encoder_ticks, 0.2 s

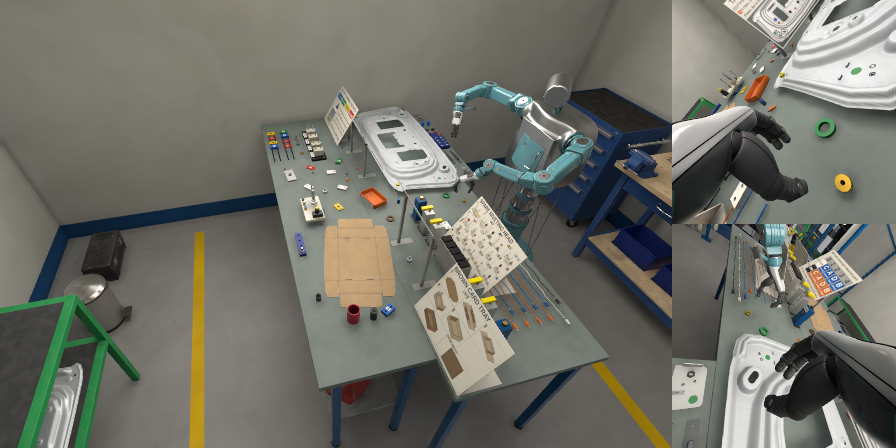R joints 65 83 -57 114 104 -62 -25, 414 -335 247, -1 0 -100, 62 78 -1, 35, tips 15 22 124, 24 72 125, 6 72 125. L joints 78 28 -92 96 44 -58 57, 526 50 107, 0 -1 -100, -92 40 0, 56, tips 15 -12 124, 24 -82 125, 7 -83 125. Torso joints 381. Base. Camera 1672 1532 1466, -18 -70 -69, -97 25 0
2792,2994,1403,3342,3229,1344,1764,35,15,22,124,24,72,125,6,72,125,2930,2362,1000,3137,2547,1391,2697,56,15,-12,124,24,-82,125,7,-83,125,381,0,0,2048

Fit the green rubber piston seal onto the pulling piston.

2792,2995,1404,3342,3231,1344,1763,34,15,23,124,24,71,125,6,72,125,2905,2241,995,3009,2497,1376,2755,56,15,-11,124,24,-82,125,7,-83,125,381,0,0,2048
